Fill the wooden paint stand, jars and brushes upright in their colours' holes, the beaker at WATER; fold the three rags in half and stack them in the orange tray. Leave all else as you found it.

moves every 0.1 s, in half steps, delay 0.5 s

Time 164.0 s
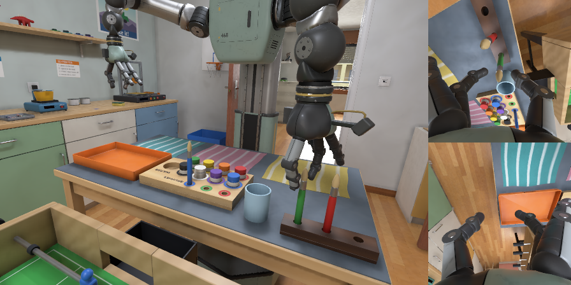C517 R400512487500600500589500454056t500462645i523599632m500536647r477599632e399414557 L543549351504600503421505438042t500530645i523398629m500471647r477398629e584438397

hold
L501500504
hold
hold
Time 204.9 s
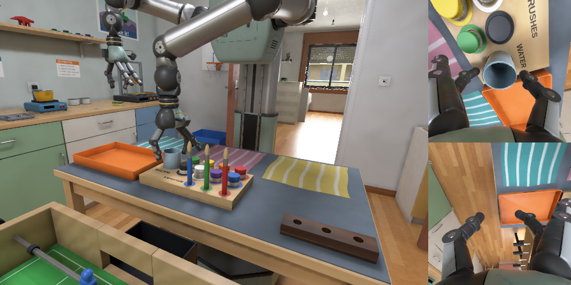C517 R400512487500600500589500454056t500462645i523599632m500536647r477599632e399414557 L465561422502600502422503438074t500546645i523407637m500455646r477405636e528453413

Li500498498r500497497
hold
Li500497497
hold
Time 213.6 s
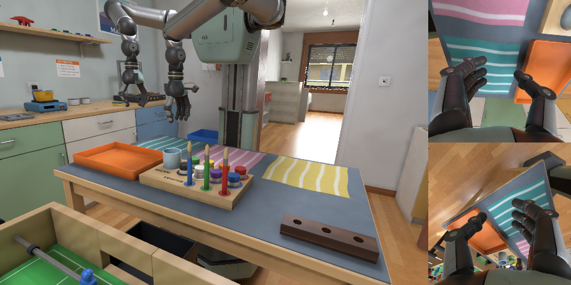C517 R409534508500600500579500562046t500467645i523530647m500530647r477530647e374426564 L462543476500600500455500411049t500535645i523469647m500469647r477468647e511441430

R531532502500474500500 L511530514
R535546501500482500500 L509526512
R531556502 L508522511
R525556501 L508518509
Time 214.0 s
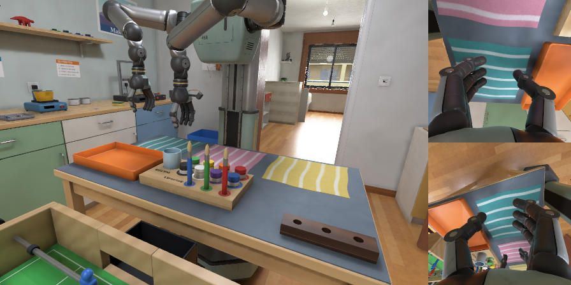C517 R416539508500600500560500580048t500466645i523532647m500532646r477532646e375429557 L465550482500600500455500411048t500534645i523468647m500468646r477468647e509446431

R519550502e504552489 L508514509
R515540503498500500500e505546495 L506510507
R511526504e502526498 L503506505
R509514502e505516495 L503504504
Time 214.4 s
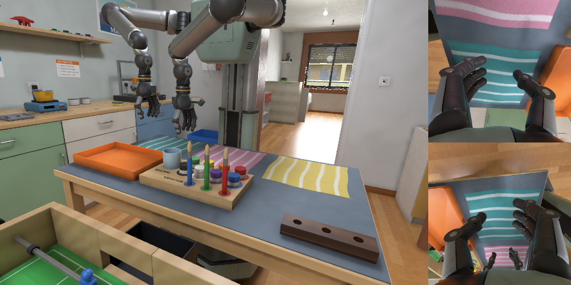C517 R422547508500600500545500589048t500466645i523532646m500532646r477532646e376434550 L467556485500600500455500411048t500534645i523468647m500468646r477468647e507451433

R506506501
hold
hold
hold
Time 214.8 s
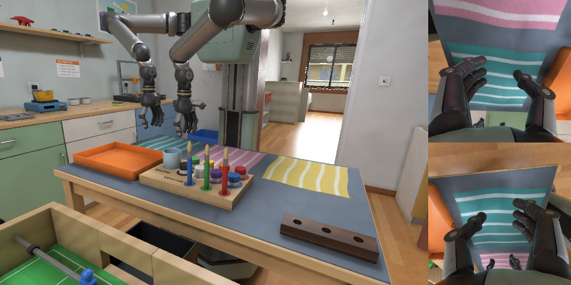C517 R426558508500600500545500589048t500466645i523532646m500532646r477532646e377444547 L468560486500600500455500411048t500534645i523468647m500468646r477468647e507454434

hold
hold
hold
R504498499
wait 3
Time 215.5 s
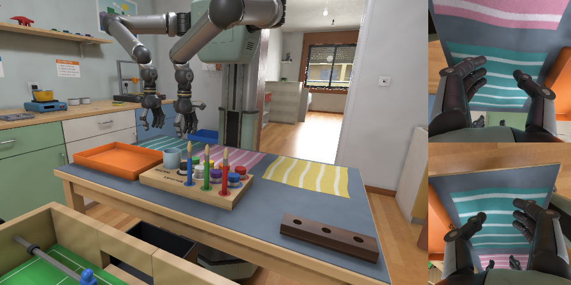C517 R426559508500600500545500589048t500466645i523532646m500532646r477532646e378446546 L468560486500600500455500411048t500534645i523468647m500468646r477468647e507454434

R502502502 L502502500
R500508502 L502508502
R500516502 L502518502
R500524502 L504524501
R500530500 L504530501
R500532500 L502532502
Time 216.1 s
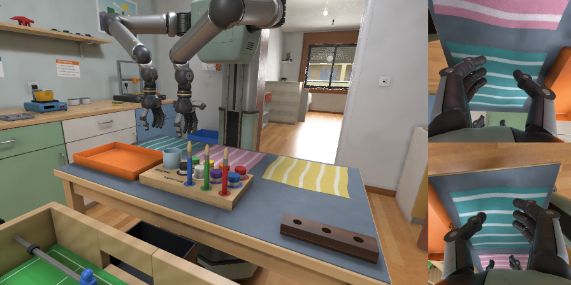C517 R426559508500600500545500589048t500466645i523532646m500532646r477532646e378446546 L468560486500600500455500411048t500534645i523468647m500468646r477468647e507454434

R500530502 L503530504
R502526502 L502526502
R500522502 L502522502
R500518502e503518504 L502518502
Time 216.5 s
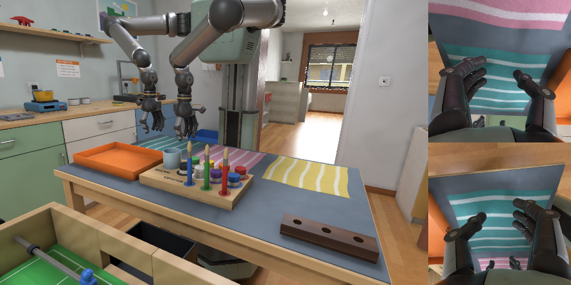C517 R426564508500600500545500589048t500466645i523532646m500532646r477532646e378448546 L468564486500600500455500411048t500534645i523468647m500468646r477468647e507457434

R500514500e502520508 L502514502
R502510502e502520508 L502510502
R502506502e501514506 L502506502
R502504502 L502504502
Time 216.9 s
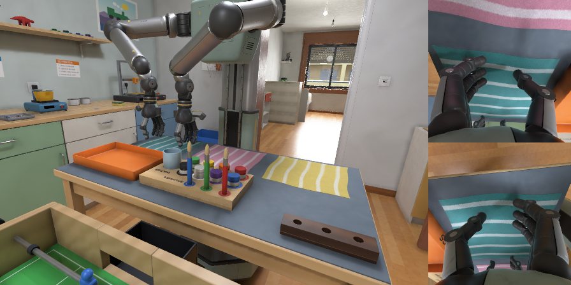C517 R426570508500600500545500589048t500466645i523532646m500532646r477532646e379453546 L468571487500600500455500411048t500534645i523468647m500468646r477468647e507461436

hold
hold
hold
hold
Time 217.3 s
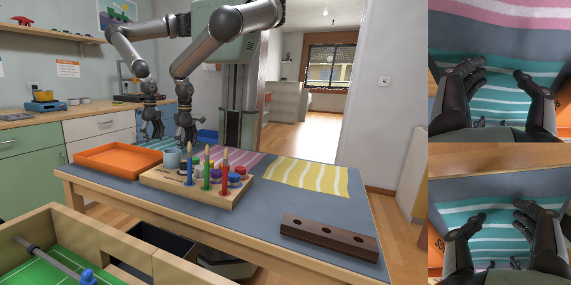C517 R426574509500600500545500589048t500466645i523532646m500532646r477532646e379457547 L468574487500600500455500411048t500534645i523468647m500468646r477468647e507464436

R502500500 L502500500
R502502500 L502502500
hold
R502502502 L502502502
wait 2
L502502500r500499500
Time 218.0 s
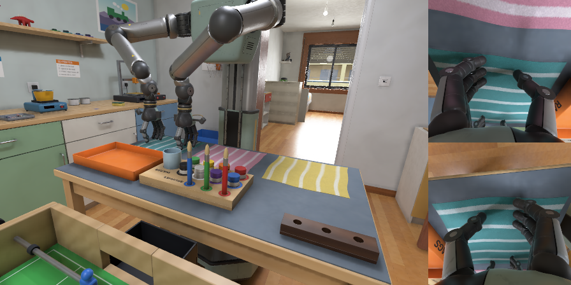C517 R426574508500600500545500589048t500466645i523532646m500532646r477532646e379457547 L468575487500600500455500411048t500534645i523468647m500468646r477468647e507464437

Li500499500
hold
Li500499501m500499501
R502500500
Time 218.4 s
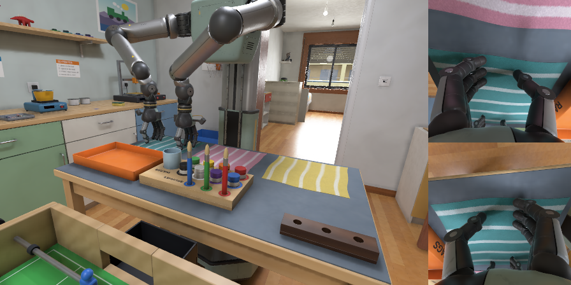C517 R426575509500600500545500589048t500466645i523532646m500532646r477532646e379458547 L468575487500600500455500411048t500534645i523469646m500469646r477469646e507464437

Lr500499501
R502502500
Lm500498500
hold
Li500498500
hold
Lr500499500
Rt500502500i500499501m500499501r500499501 Lt500498500i500501500m500501500r500502500
Rt500505500i500496500m500495500r500495500 Lt500495500i500505500m500505500r500505500
Rt500505500 Lt500495500
Rt500505500i500495500m500495500r500495500 Lt500495500i500505500m500505500r500505500
Rt500505500m500495500r500495500 L502502498t500495500i500505500m500505500r500505500
Rt500506500i500495500m500495500r500495500 Lt500495500i500505500m500505500r500506500
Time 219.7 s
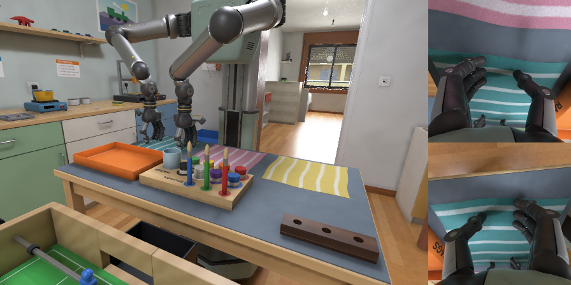C517 R426575508500600500545500589048t500466645i523532646m500532646r477532646e379458547 L468575487500600500455500411049t500534645i523468647m500468647r477468647e507464437

Rt500505500i500495500m500495500r500494500 Lt500495500i500505500m500505500
Rt500505500m500494500r500494500 Lt500495500i500506500m500505500r500506500
Rt500506500i500495500r500494500 Lt500495500i500506500m500505500r500501500
Ri500495500m500494500r500493500 Lt500495500i500506500m500505500r500501499
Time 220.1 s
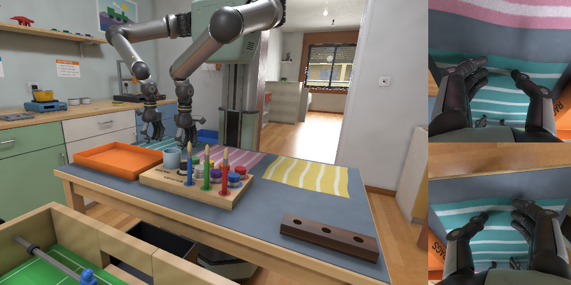C517 R426575509500600500545500589040t500471645i523530646m500528647r477528647e379458547 L468575487500600501455501411040t500529645i523471647m500471647r477471647e507464437

Rt500505500i500495500m500494499r500498499 Lt500495500i500506499m500505500
Rt500505500i500495500m500494499 Lt500495500i500502499m500505500
Rt500505500i500495500m500494500 Lt500495500m500505500
Rt500506500i500495500m500494500 Lt500495500m500505500
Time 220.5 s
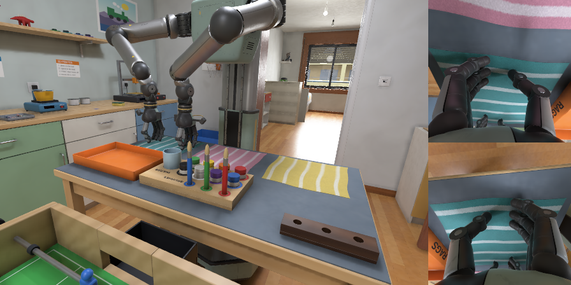C517 R426575509500600500545500590030t500477645i523527647m500525647r477525647e379458547 L468575488500600501455501411029t500524645i523475647m500477647r477472647e507464437

Rt500506500i500499500m500494500 Lt500495500i500501500m500505500
Rt500506499m500493499 Lt500495500m500506500
Rt500506500m500498499 Lt500495500m500501499
Rt500505500 Lt500495500m500501499
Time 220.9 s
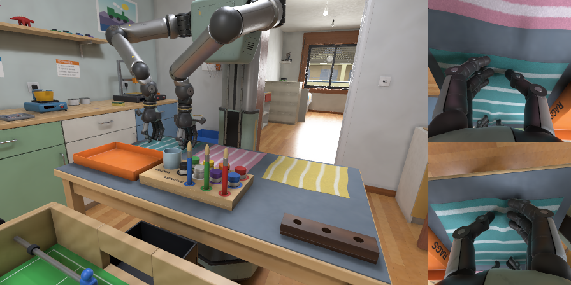C517 R426575509501600500545500590020t500482645i523523647m500520647r477523647e379458547 L468575487500600501455501411018t500518645i523475647m500483647r477473646e507464437

Rt500505500 Lt500495500
Rt500505500 Lt500494500
Rt500505500 Lt500494499
Rt500505500 Lt500494499i500502499
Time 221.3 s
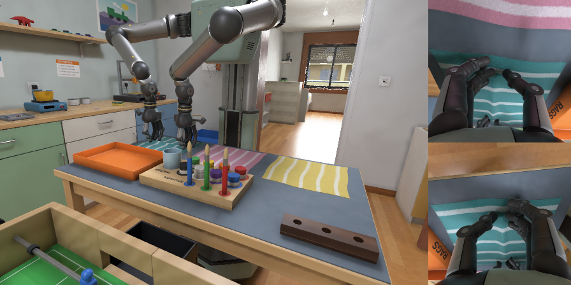C517 R426575509500600500545500589011t500488645i523522647m500517647r477523647e379458547 L468575487500600500455501411011t500513645i523475647m500485647r477473646e507464437

Rt500511494i500493498m500492498r500493499 Lt500488494i500508498m500506498r500506499
Rt500522486i500485496m500486495r500487496 Lt500479487i500514496m500512495r500513497
Rt500528479i500480493m500481492r500482494 Lt500473481i500519494m500517493r500518495
Rt500523483i500485495
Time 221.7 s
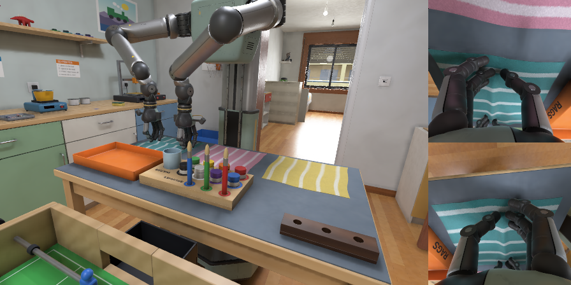C517 R426575508500600500545500589007t500493645i523523647m500518647r477523647e379458547 L468575487500600500455500411007t500509646i523473647m500485647r477473646e507464437

Rt500516489m500480493 Lt500508505i500494503m500500501r500495503
Ri500497500r500497499 Lt500506506i500493505m500504501r500494504
Rt500513491 Lt500505505i500496505r500498504
Rt500487509i500510506m500497500r500510506 Li500502501m500505500
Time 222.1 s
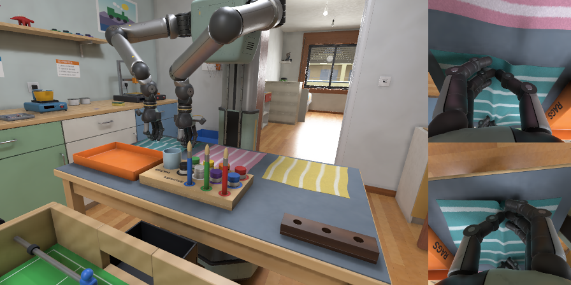C517 R426575508500600500545500589000t500504640i523515644m500517647r477514644e379458547 L468575487500600500455500411000t500499641i523482644m500487646r477481645e507464437

Rt500487508i500506505m500493499r500506506 Li500504500m500506499r500504500
R502498500i500503504m500493499 L502498500i500505500m500506500r500506500
Ri500498501m500492499r500498501 Li500505500r500506500
Ri500496500m500491498r500495500 Li500505500m500508499r500505500
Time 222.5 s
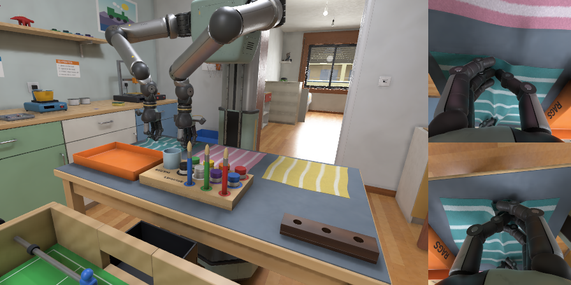C517 R425575508500600500545500589000t500511637i523504641m500518647r477504641e379458547 L468575487500600500455500411000t500501644i523483646m500487647r477483646e507464437

Ri500495500m500494499r500495500 Li500505500m500509499r500506500
Rm500498499r500495500 L502502500i500505500m500510498r500506500
Ri500495500r500495500 Li500505500m500511498r500506500
Ri500495500r500495500 Li500505500m500506497r500506499
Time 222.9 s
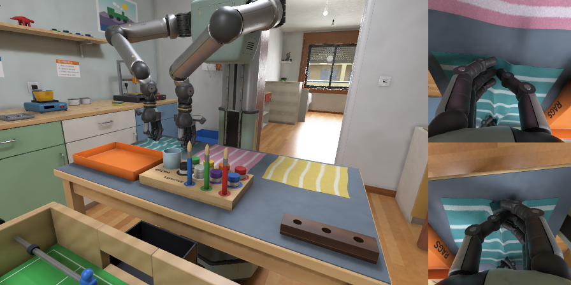C517 R425575508500600500545500589000t500502642i523510646m500516648r477511647e379458547 L468575487500600500455500411000t500502645i523487647m500488648r477488647e507464437

Rt500502499i500499499m500495498r500498499 Li500506500
Rt500514492i500493496m500488495r500493496 Lt500491495i500504498m500511495r500504498
Rt500524484i500488493m500482492r500488493 Lt500480488i500508495m500518493r500509495
Rt500527481i500487493m500480492r500487493 Lt500471479i500513492m500524489r500514492
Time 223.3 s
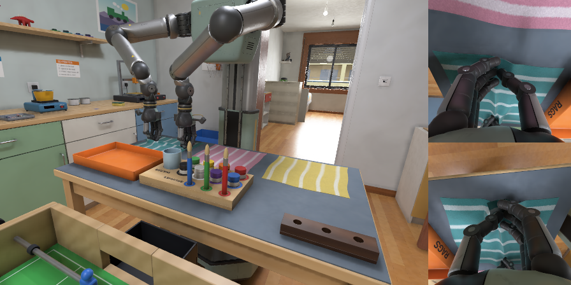C517 R425575508500600500545500589000t500499644i523505647m500514648r477505647e379458547 L468574487500600500455500411000t500503646i523493647m500490649r477495647e507464437

Rt500524482m500478491 Lt500472479m500526488r500512493
R502500502t500520485i500496498r500496498 Lt500475481r500507496
Lt500477483i500502499r500502499
Lm500528488
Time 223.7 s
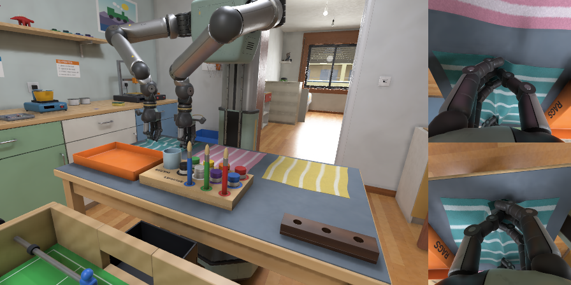C517 R425575508500600500545500589000t500502643i523499644m500513647r477499644e379458547 L468574487500600500455500411000t500502645i523499646m500489649r477500646e507464437

hold
hold
hold
hold
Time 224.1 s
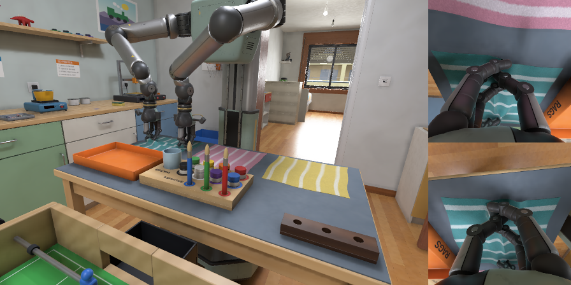C517 R425575508500600499545500589000t500508640i523489639m500516648r477489639e379458547 L468574487500600500455500411000t500495641i523511639m500487649r477513638e507464437

hold
hold
hold
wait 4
Lt500478483
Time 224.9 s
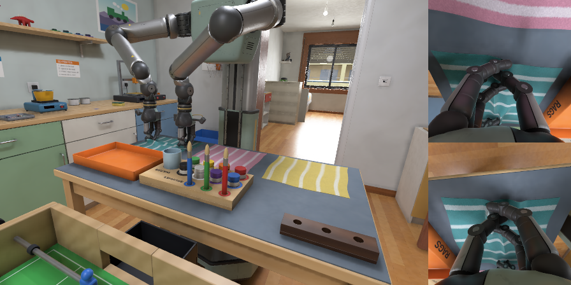C517 R425575508500600499545500589000t500507641i523488639m500517648r477489639e379458547 L468574487500600500455500411000t500495643i523511639m500486649r477513639e507464436

hold
hold
hold
hold
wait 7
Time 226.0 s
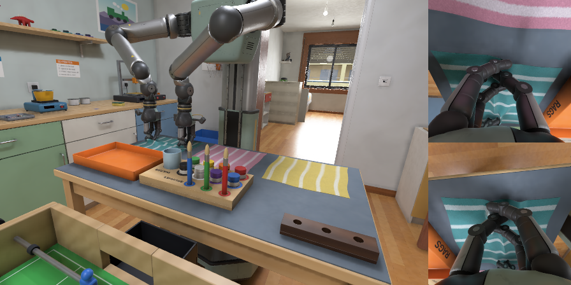C517 R425575508500600499545501589000t500508641i523488639m500517648r477489639e379458547 L468574487500600500455500411000t500495642i523511639m500486650r477513639e507464436

hold
hold
hold
hold
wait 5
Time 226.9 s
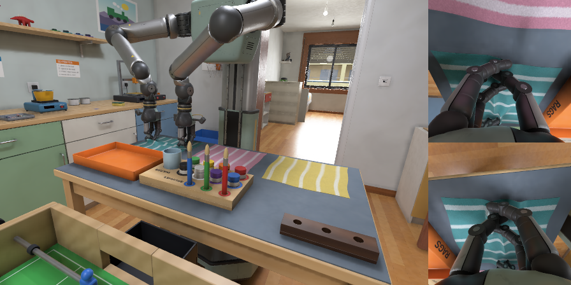C517 R425575508500600499545500589000t500508641i523488639m500517648r477489639e379458547 L468574487500600500455500411000t500495642i523511639m500486650r477513639e507464436

hold
hold
hold
hold
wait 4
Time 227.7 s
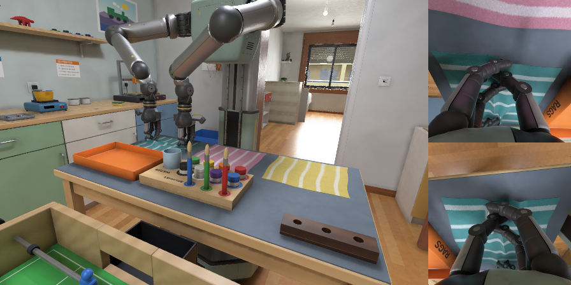C517 R425575508500600499545500589000t500508641i523488639m500517648r477489639e379458547 L468574487500600500455500411000t500494642i523511639m500486650r477513639e507464436

hold
hold
hold
Rt500518486
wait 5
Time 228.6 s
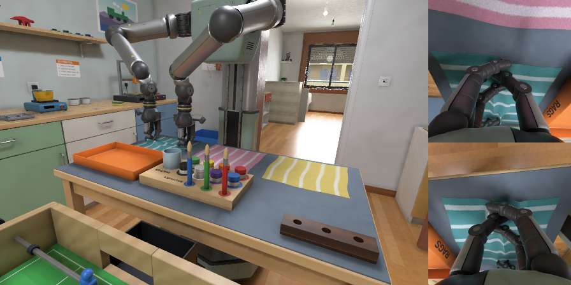C517 R425575508500600499545500589000t500508640i523488639m500517648r477489639e379458547 L468574487500600500455500411000t500494642i523511639m500486650r477513639e507464436

Lm500529487
hold
hold
hold
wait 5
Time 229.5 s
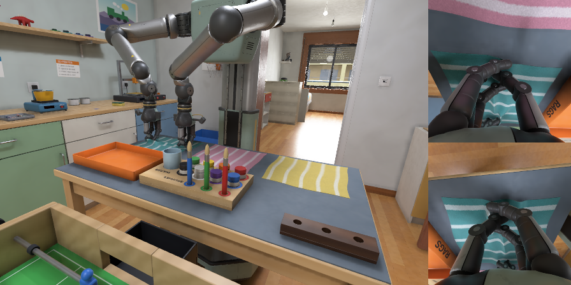C517 R425575508500600499545501589000t500509640i523488639m500518648r477489639e379458547 L468574487500600500455500411000t500494642i523511639m500486650r477513639e507464436

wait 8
R503500504 L503502504
R503498504 L503500504
R502494502 L503496504
R502488502 L503492504
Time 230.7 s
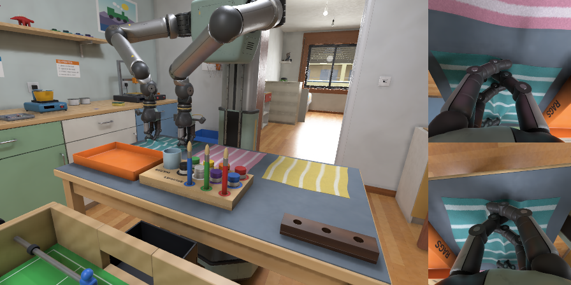C517 R425575508500600499545501589000t500508640i523488639m500518649r477489639e379458547 L468574487500600500455500411000t500493642i523511639m500485650r477513639e507464436

R502484500 L502486502t500480484
R502484500 L502484502
R502486500 L502486502
R502488502 L502488500t500511503i500485508m500511497r500483508
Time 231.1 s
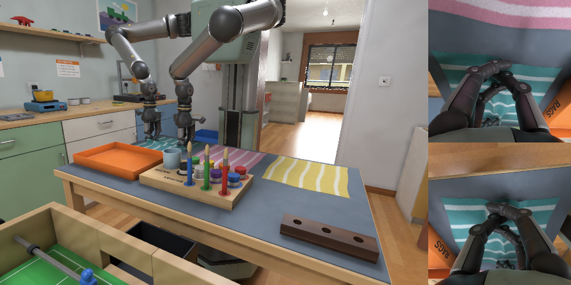C517 R425574508500600500545500589000t500508641i523488639m500518649r477489639e379458547 L468574486500600500455500411000t500494642i523511639m500485650r477513639e507464436

R502490502 L502490500t500513503m500510497
Rm500473489 Lt500512502
R502496500t500485505i500516508m500491498r500515508
L502498500t500504501
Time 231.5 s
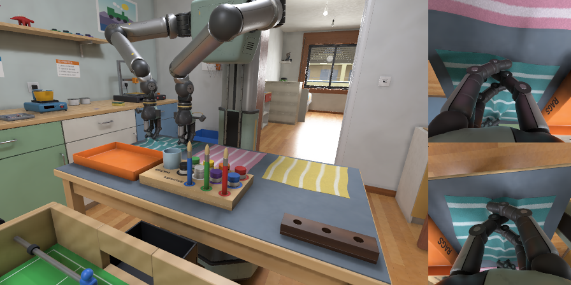C517 R425572508500600499545500589000t500509640i523488639m500518649r477489639e379456548 L468572487500600500455500411000t500493642i523511639m500485650r477513639e507462436

Rm500492498 Li500499500
Rt500509494i500496498m500485494r500496498 Lt500500499
Rt500514492i500492496r500492496 Lt500491496i500504498m500507497r500504499
Rt500496500i500502501m500499499r500503501 Lt500478487i500511494m500515492r500511494
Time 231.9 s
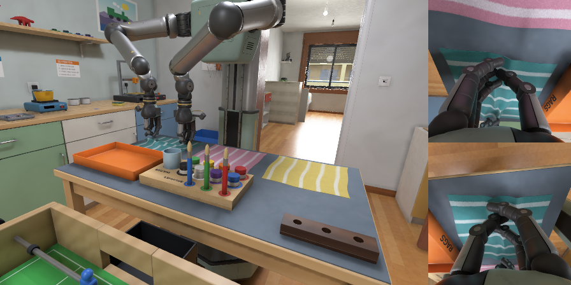C517 R425570508500600499545500589000t500509640i523488639m500518649r477489639e378455548 L468570487500600500455500411000t500503644i523498646m500489649r477498646e507461436

Rt500493501 Lt500474484i500513493m500518491r500514493
Rt500495500i500505502m500496498r500506502 Lt500486491i500505497m500513494r500505497
Rt500499499r500501500 Lt500495497i500497502m500511496r500497502
Rt500510495i500495498m500492497r500495498 Lt500502500i500492504m500509497r500492504
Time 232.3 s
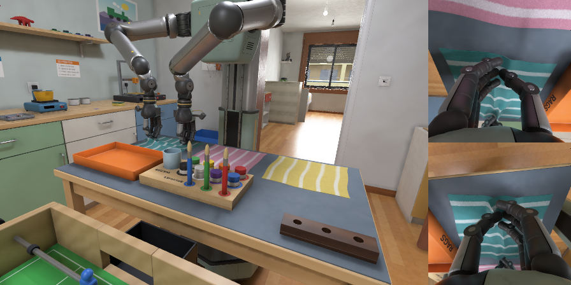C517 R425570508500600500545500589000t500498645i523502646m500511648r477501646e378455548 L468570487500600500455500411000t500507645i523496647m500492648r477496646e507461436

Rt500521488i500489495m500486495r500489495 Lt500505501i500492504m500506498r500492504
Rt500522486i500489494m500485493r500489494
Rt500513492i500496497m500488495r500495497 Lt500503501i500496502m500504499r500496502
Rt500503498i500504502m500491497r500504502 Lt500509503i500481506m500492503r500481506
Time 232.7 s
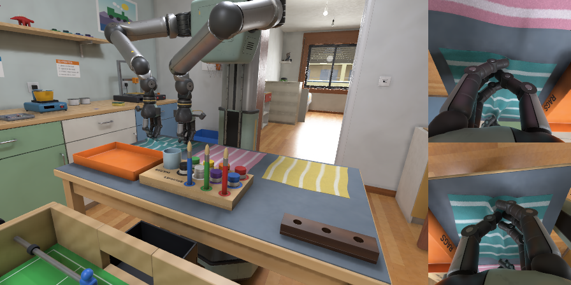C517 R425570508500600500545500589000t500496644i523502646m500512647r477503646e378455548 L468570487500600500455500411000t500499641i523507641m500489649r477507641e507461436

Rt500497500i500508504m500493498r500508504 Lt500532509i500457508m500468506r500457508
Rt500493502i500509504m500496499r500509504 Lt500553507i500424496m500447503r500424496
Ri500506503m500497499 Lt500560499i500418478m500447496r500418478
Lt500545494m500464493
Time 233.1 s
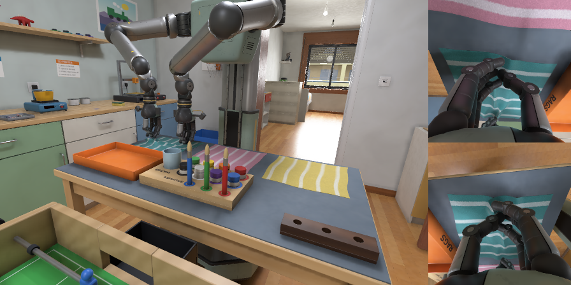C517 R425570508500600500545500589000t500502641i523494642m500512647r477494642e378455548 L468570487500600500455500411000t500505643i523498645m500491648r477499645e507461436

Rr500501501 Lt500527493i500473483m500481494r500471482
Li500491493
Rt500500501m500498499 Li500496496r500496497
Ri500501501m500499500r500501501 Li500498498m500499499
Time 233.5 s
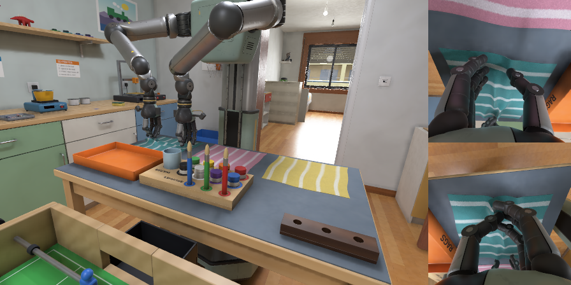C517 R425570508500600500545500589000t500498642i523499644m500512647r477499644e378455548 L468570487500600500455500411050t500530651i523456654m500463655r477456654e507461436

Rt500492503i500514505m500509503r500514505 Lt500501499i500499499
Rt500469509i500550507m500530506r500550507 Li500496497
Rt500447507i500583492m500543504r500583492
Rt500440499i500580480m500551497r500579480 Li500498498
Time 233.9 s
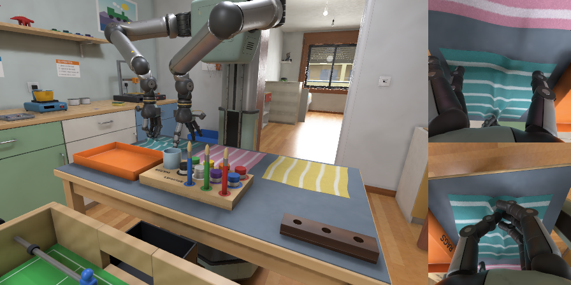C517 R425570508500600500545500589000t500495643i523502646m500511647r477502646e378455548 L468570487500600500455500411126t500574646i523400631m500427648r477399631e507461436

Rt500455494i500553477m500537494r500553477
Rt500473493i500523485
Rt500487496i500510492r500511492
Ri500504496
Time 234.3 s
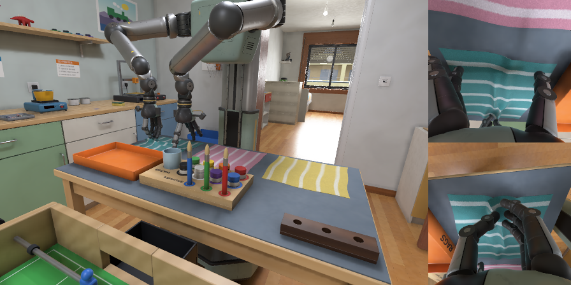C517 R425570508500600500545500589017t500487647i523519652m500521651r477519652e378455548 L468570487500600500455500411126t500575645i523399631m500426647r477398629e507461436

Rt500496498
Rt500499499 Lt500499500m500501500
Rt500503499m500497499 Lt500496500m500504500
R502498500t500506500m500493500 Lt500492500m500508500
